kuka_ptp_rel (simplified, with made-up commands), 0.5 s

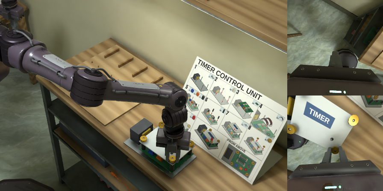R joints 83 105 -110 71 -64 10 42, 206 -707 86, 1 -1 -100, 28 -96 1, 23. L joints 97 38 -114 79 -71 9 132, 554 248 135, 0 0 -100, 0 -100 0, 0. Torso joints 765. Base. Camera -771 -1091 1307, 67 34 -66, 45 -89 0

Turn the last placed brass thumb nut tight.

R: PTP_REL {A1 8.42, A2 0.70, A3 -4.60, A4 -1.12, A5 -2.88, A6 -2.59, A7 54.47}
R: GRIP(0.0)
L: PTP_REL {A1 0.04, A2 0.01, A3 0.02, A4 0.03, A5 -0.05, A6 0.01, A7 0.01}
L: GRIP(0.1)
